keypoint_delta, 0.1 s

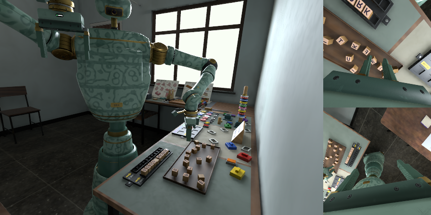R -305 -32 517, 0 100 0, -96 0 -27, 110. L 155 347 756, 0 100 1, 7 -1 100, 31. Base. Camera 437, 1 24 97, 100 -4 0

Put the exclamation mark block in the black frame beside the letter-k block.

R500500500 L520502509483500498518500502 B500500500
